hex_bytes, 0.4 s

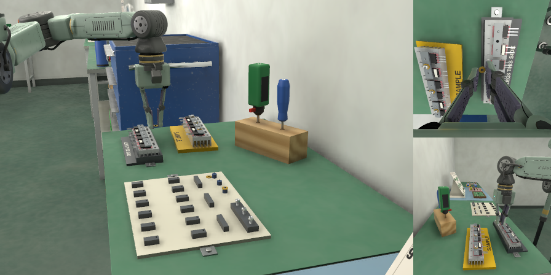R -141 287 1065, 0 100 -1, -97 0 -25, 13. Base. Camera 1130, 0 30 95, 100 1 0

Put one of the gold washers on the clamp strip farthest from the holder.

48B92F83D800800800E90800800800
